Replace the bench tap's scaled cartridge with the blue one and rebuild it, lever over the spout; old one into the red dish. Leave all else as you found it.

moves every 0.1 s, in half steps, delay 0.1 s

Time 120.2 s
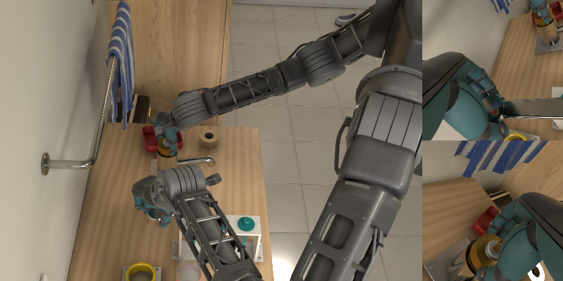C543 R481761522499600500475500597043t514517624i524574625m506576625r490543556e570701531 L480739442500600500563500422036t515480624i523429625m506430625r490457556e538684343

R504504499500592500500t501514498i499493499m500493498e418442448
R504502499501556498500t500502500i500499500m500499500
R504502499500524498500t500498500i500502500m500502500e477478489
Rt500497500i500504500m500504500
R500500500500490500500t500496500i500504500m500504500e502494524
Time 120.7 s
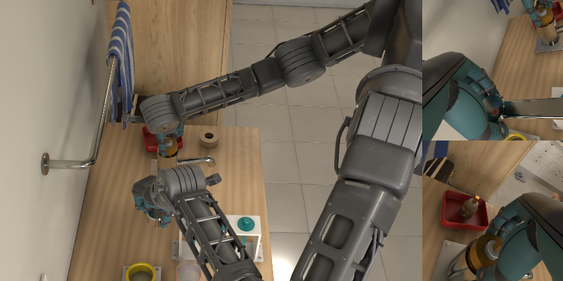C543 R482761522500600500528500596047t515515624i525576625m507578625r490543556e559692524 L481739442500600500563500422036t515480624i523429625m506430625r490457556e538684343

R500498500500450500500i500503500m500502500e520506565
R499498502500414500500
R504502501500396498500i499501500r500498504
R501502498500394498500r500499505
R500500498498394500500r500499505
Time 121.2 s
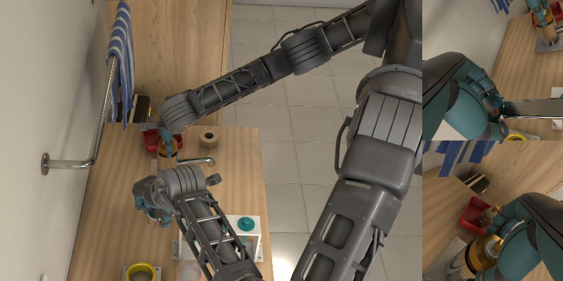C543 R482761522500600501468499595053t514512624i524580625m507580625r490542558e569694545 L481739442500600500563500422036t515480624i523429625m506430625r490457556e538684343

R500500500498396500500t500501500i500501500m500501500r500499506
R502500501498396500500r500499505e542470589
R500498500498396500500r500499504
R499498502498396500500
R498498500498400500500e505446556
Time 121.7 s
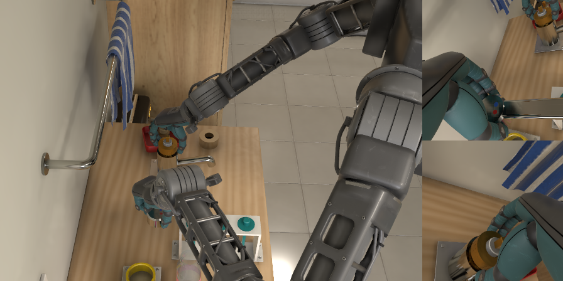C543 R482761522500600501405500530054t515513624i524581625m507581625r490540565e579687566 L481739442500600500563500422036t515480624i523429625m506430625r490457556e538684343

R496498501498410499500
R497496503498420499500m500499500
R497498503498430500500
R495498505498440500500
R495498503500448500500
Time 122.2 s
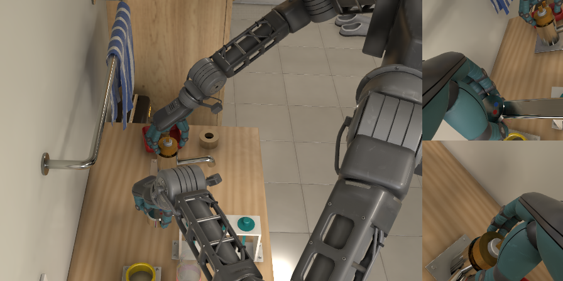C543 R483762522500600501410501457054t515513624i524581625m507582625r490540566e573673573 L481739442500600500563500422036t515480624i523429625m506430625r490457556e538684343

R497498503500450500500
R498500500500448500500
R498500499500442500500
R499500496500436500500e494542465 Lt502466489
R500498498498432500500t500505500i500495500m500495500e485546452
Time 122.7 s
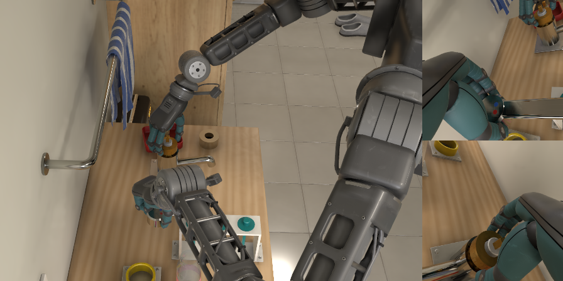C543 R482761522500600501440501420054t515513624i524581625m507581625r490540566e570676568 L481739442500600500563500422036t515480624i523429625m506430625r490457556e538684343

R502500500500418498500
R500500500500412500500t500505500i500495500m500495500
R500498500500438500500t500504500i500501500m500501500
R500500502500472500500t500505500i500498500m500499500
R500500502t501514498i499494499m500495499r500500498
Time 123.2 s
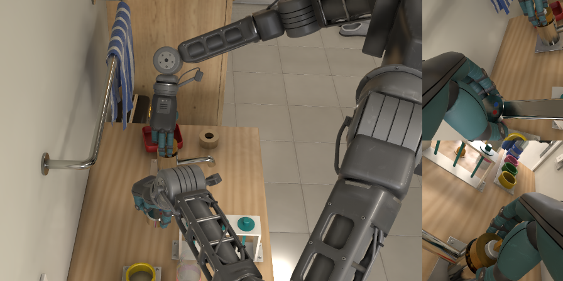C543 R482761522500600500496500400047t515516625i524578625m506578625r490540566e560679554 L481739442500600500563500422036t515480624i523429625m506430625r490457556e538684343

Rt501520495i499489498m500489497r500500497
Rt501521495i499489498
Rt501522495i499488498m500488497r500500497
R500500500502510500500r500500497
R500500500502546500500
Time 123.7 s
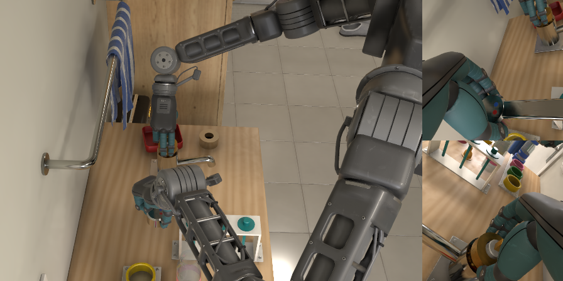C543 R482761522500600500497500400043t515518624i524576625m507577625r490540562e561679555 L481739442500600500563500422036t515480624i523429625m506430625r490457556e538684343

R500500500500580500500r500501497
R500500502499586502500e560498570
R500500502500578502500
R499500502500570500500r500501498
R500500502500564500500
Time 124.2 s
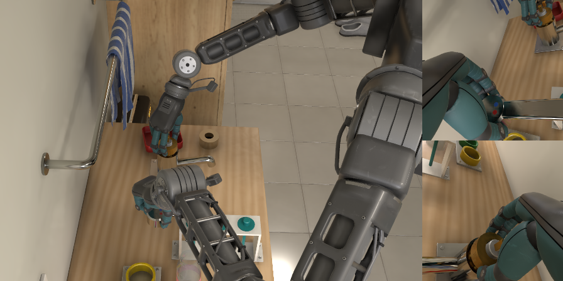C543 R482761522500600501439501421043t515518624i525576625m507577625r490541558e573677569 L481739442500600500563500422036t515480624i523429625m506430625r490457556e538684343

R500500502500560500500e519496520
R500500500500558500500r500501498
R500500500500562500500
R500500500500568500500
R500500500500572500500
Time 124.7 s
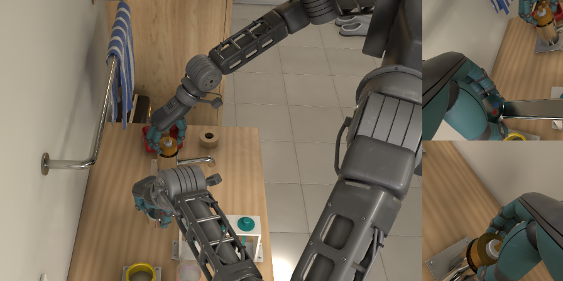C543 R482761522500600500406500465043t514518624i525576625m507577625r490543556e578681571 L481739442500600500563500422036t515480624i523429625m506430625r490457556e538684343

R500500500500580500500
R500500500500594500500
R500500500502604501500e492552438
R500500500502606500500
R500500502502606500500
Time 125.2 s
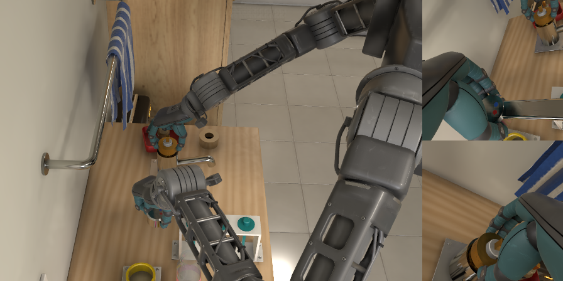C543 R482761522500600500409500542043t514518624i525576625m507577625r490543555e579694558 L481739442500600500563500422036t515480624i523429625m506430625r490457556e538684343

R500500502502606500500e457526407
R500500502502606500500
R500498502502604500500
R500498502502604500500
R500500502502604500500t502521496m499490498e430462412
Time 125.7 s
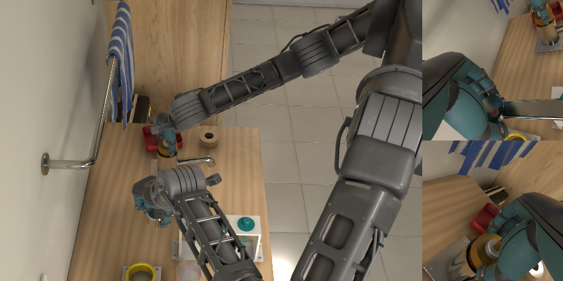C543 R482762522500600500481500598043t515518624i525576625m507577625r490543555e567698533 L481739442500600500563500422036t515480624i523429625m506430625r490457556e538684343

R502498501502580500500t501510498i499495499m500495499e438452445
R502498501502542500500t500499500i500501500m501500500
R502498501500516500500t500498500i500503500m500502500e485484495
Rt499497500i500504500m500505500
R498500500500476500500t499497500i500503500
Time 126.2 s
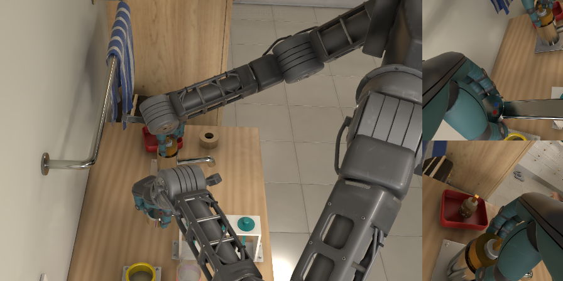C543 R482761522500600500529500596048t516515624i525578625m507578625r490543555e558690526 L481739442500600500563500422036t515480624i523429625m506430625r490457556e538684343

R498502500500436500500m500502500
R502502501500406500500r500499503
R504502499500396500500i499500500r500499505
R501500498498394499500r500499505e549496603
R500502500498396499500i499500500r500499506
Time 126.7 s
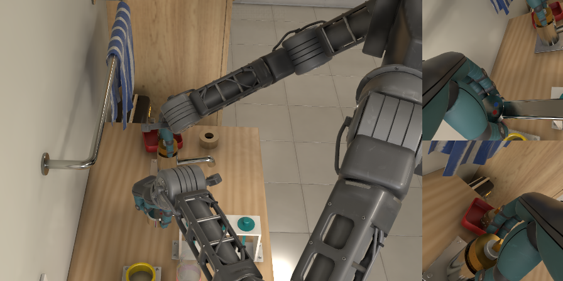C543 R482762522500600501463499593053t515513624i524580625m507581625r490542559e569694547 L481739442500600500563500422036t515480624i523429625m506430625r490457556e538684343

R500500502500396500500r500499505
R500500500498396500500r500499505e537466586
R500498500498396500500
R499498502498396499500
R498500500498402499500e502444551
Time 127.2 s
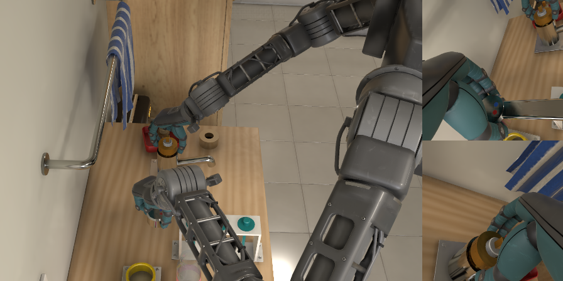C543 R482762522500600501403500525053t515513624i524581625m507581625r490540566e578685567 L481739442500600500563500422036t515480624i523429625m506430625r490457556e538684343

R496498501498414500500
R497498503498422500500
R498498500498434500500
R495496505498444500500
R497498503498450500500
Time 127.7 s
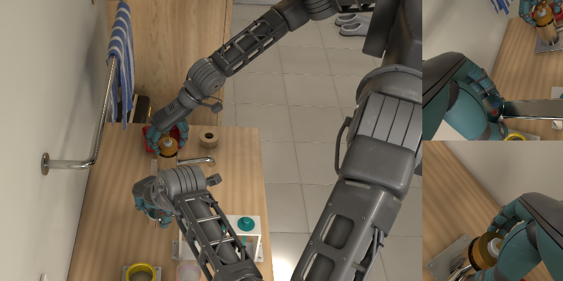C543 R482762522500600501410500455053t515513624i524580625m507581625r490540566e573672573 L481739442500600500563500422036t515480624i523429625m506430625r490457556e538684343

R495498503500452500500
R498500500500448498500
R500500498500442498500e498540474
R499500496500438500500e499552463
R501500498500432500500t500505500i500495500m500495500
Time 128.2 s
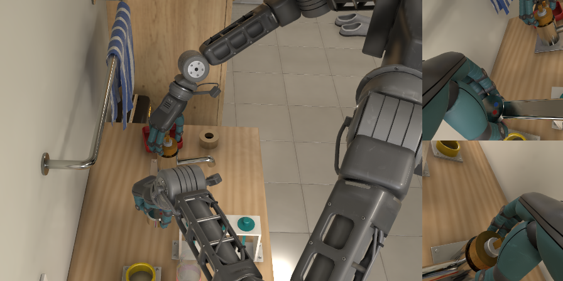C543 R482761522500600501441501419053t515513624i524580625m507581625r490540566e570677568 L481739442500600500563500422036t515480624i523429625m506430625r490457556e538684343

R500500500500416500500
R498498500500416500500t500505500i500495500m500495500
R500500500500446500500t500504500i500500501m499500500
R502500501500478500500t500506499i500498500m500497499r500500499
R500500502502492500500t500515498i499495499m500493498r500500497
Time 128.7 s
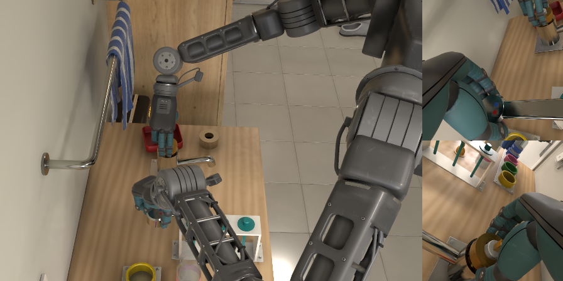C543 R482761522500600500495500400047t515516625i524578626m506578626r490540566e561679555 L481739442500600500563500422036t515480624i523429625m506430625r490457556e538684343

R498500500502510500500t501521496i499489498m500488497
R500500500502550500500r500500497
R500500502500582502500t501522495i499489498m499487497r500500497
R500500502499586502500
R499500502499576502500m500487497r500500497
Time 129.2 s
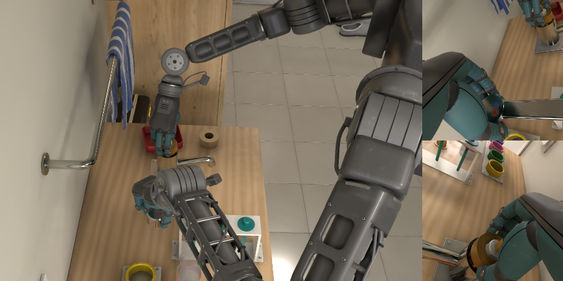C543 R482762522500600501459501409043t515518624i524576625m506577625r490540562e570679566 L481739442500600500563500422036t515480624i523429625m506430625r490457556e538684343

R499500502500570500500e525480537
R500500502500564500500r500501497
R500500502500560500500e519496518
R500500500498558500500
R502500500500562500500r500501498
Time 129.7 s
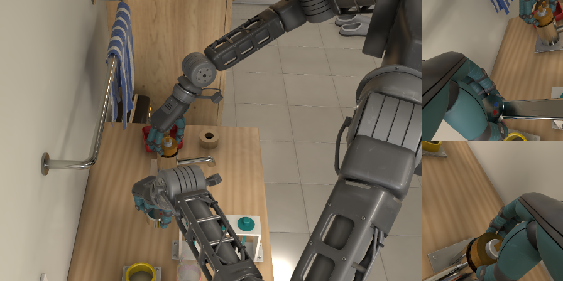C543 R482762522500600501415501447043t515518624i524576625m507577626r490541558e576678572 L481739442500600500563500422036t515480624i523429625m506430625r490457556e538684343

R502500500500568500500
R500500500500572500500
R500500500500584500500
R500500500502596500500e506554447
R500500500502604501500
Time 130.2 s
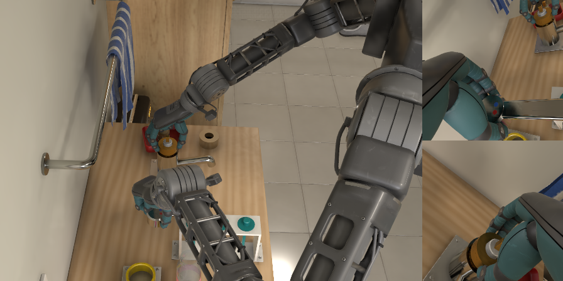C543 R482762522500600500400500510043t515519624i524576625m507577626r490542556e581690565 L481739442500600500563500422036t515480624i523429625m506430625r490457556e538684343

R500500500502606501500e476542424
R500500502500608500500
R500500502500606500500
R500500502502606500500e448512403
R500498500502606500500
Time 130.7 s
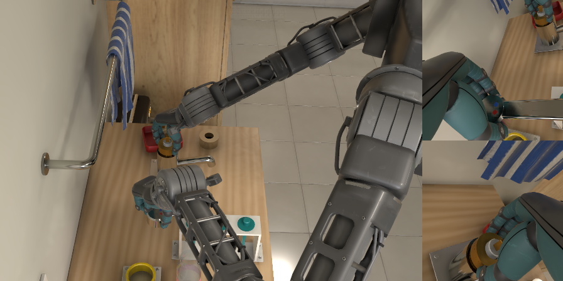C543 R482762522499600499449500586043t515518624i524576625m507577626r490542556e572698543 L481739442500600500563500422036t515480624i523429625m506430625r490457556e538684343

R500498502502604500500
R502500500502602500500t501519496i499492499m499489497r500501500e430460414 Lt504466489i499518494
R502498500502572500500t500508499i499497500m500496499
R502498500502534500500t500499500i500501500m500501500r500499500e469470481
R502500501500512500500t500497500i500503500m500503500r500499500
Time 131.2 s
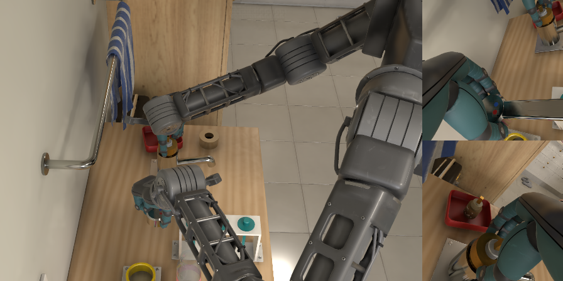C543 R482762522500600500526500597045t516517624i524576626m507577626r490543556e559691525 L480739442500600500563500422036t515480624i524430625m506430625r490457556e538684343

Rt499496500i500504500m500505500
R498500500498468500500m500504500
R498500500500426500500
R504502501500402498500t500499500r500499504e552522599
R501500498500396498500m500499500r500499505
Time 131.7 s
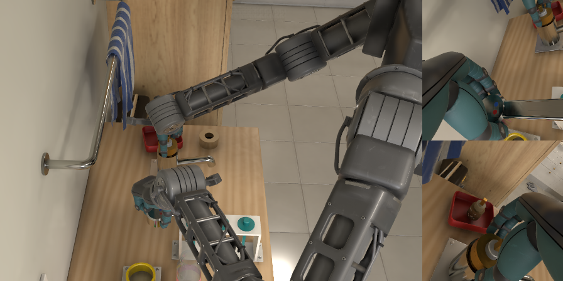C543 R482762522500600501496499600053t515513624i524580626m507582626r490542556e565694537 L481739442500600500563500422036t515480624i525430625m506430625r490457556e538684343

R500500500500394500500r500499507
R502502500498394500500i499500500r500499506e548482600
R502502500498394499500
R498498500498396499500
R500498500498396500500r500500501e526456574
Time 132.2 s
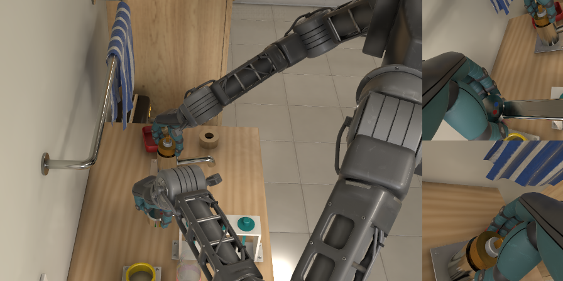C543 R482762522501600501416500555053t515513624i524581626m507581626r490540565e576690561 L481739442500600500563500422036t515480624i525430625m506430625r490457556e538684343

R500498502498396500500
R499498502498404500500
R496500501498416500500
R496500501498426500500
R497498503498436500500
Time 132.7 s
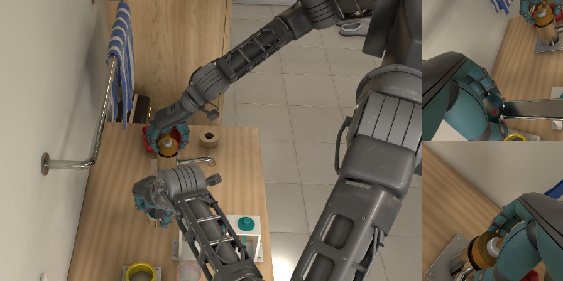C543 R482762521500600501404500474053t515513624i523581626m507581626r490540566e576677572 L481739442500600500563500422036t515480624i525430625m506430625r490457556e538684343

R497496505498446500500
R497498503500452500500
R496498501500452498500
R500500498500464498500
hold
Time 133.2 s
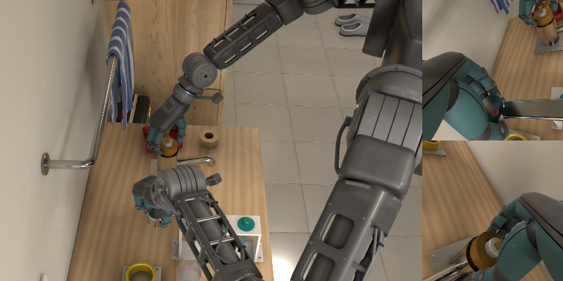C543 R482762522500600501426501433053t515513624i523581626m507581626r490540566e570671571 L481739442500600500563500422036t515480624i525430625m506430625r490457556e538684343

hold
Lt505465489i497518495
hold
R498500500500482500500
R498500500500456500500e499532478
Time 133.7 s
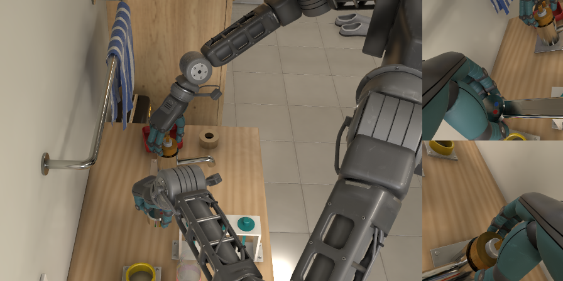C543 R482762522500600501429501430053t515513624i523581626m507581626r490540566e570672571 L481739442500600500563500422036t517480624i524429625m506430625r490457556e538684343

R500500498500440500500e496544464
R502500500500430500500t500505500i500495500m500494500
R500500500500414500500
R498498500500418500500i500495500m500498500
R500498500500450498500t499504500i500500499m500500499
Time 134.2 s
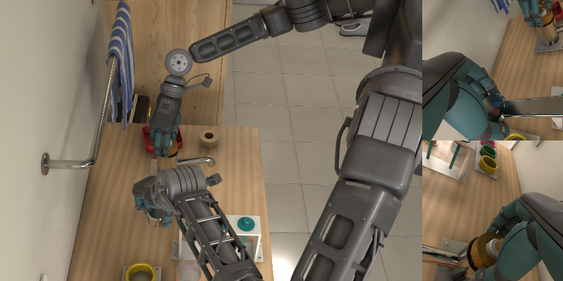C543 R482762522500600500483500401047t516516625i523577626m506577626r490540566e562679557 L480739442500600500563500422036t517480624i524429625m506430625r490457556e538684343

R500500502500480500500t499507499i500497500m500496499
Rt500515497i500493499m500491498r500500497 Lt502465488i497519494
Rt500522495i499488498m500487497
Rr500500497
Rt500522495i499488498m499488497r500500497
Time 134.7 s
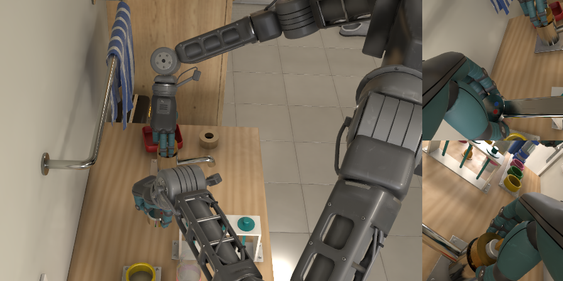C543 R482762522500600500498500400044t516518624i524576625m507576625r490540563e560678554 L481739442500600500563500422036t516480624i524429625m506430625r490457556e538684343

R500500500502520500500
R500500502502558500500r500500497
R500500502500584500500e561500576
R499500502499584502500m500488497r500501497
R499500502500576502500
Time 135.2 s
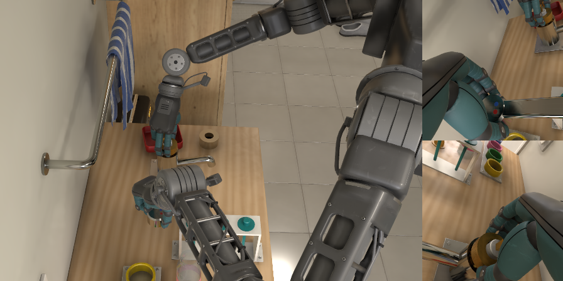C543 R482762522501600500457501409044t515518624i524576625m506576625r490540559e570678566 L481739442500600500563500422036t516480624i524429625m506430625r490457556e538684343

R499500502500570502500
R500500502500564500500r500501499e522490524
R500500500500562500500e529516510
R500500500500562500500e535536500
R500500502500566500500t502522495r500501499
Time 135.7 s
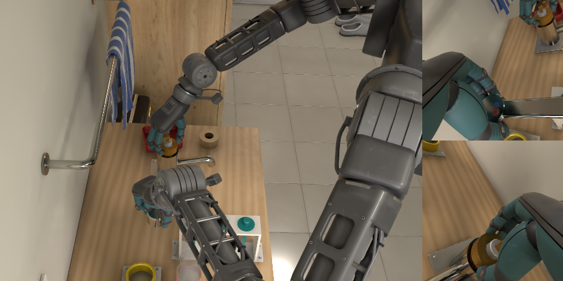C543 R482762522500600501414500449044t515518624i524576625m506576626r490542557e577680571 L481739442500600500563500422036t516480624i524429625m506430625r490457556e538684343

R500500502500570500500
R500500502500576500500
R500500500502588500500
R500500500502598500500
R500500502502604500500e485548429
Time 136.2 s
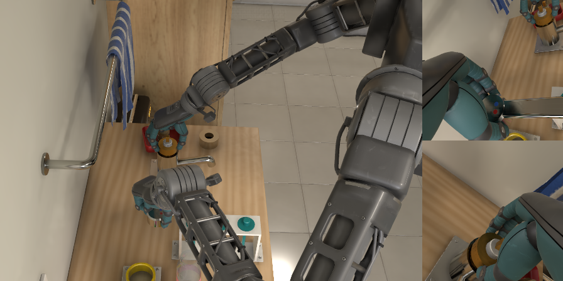C543 R482762522500600500401500515043t515518624i524576625m506577626r490543556e582693562 L481739442500600500563500422036t516480624i524429625m506430625r490457556e538684343

R500500502502606500500
R500500502502608500500e459526413 Lt502466489
R500500502502606500500e448510412
R500498502502606500500
R500498502502606500500
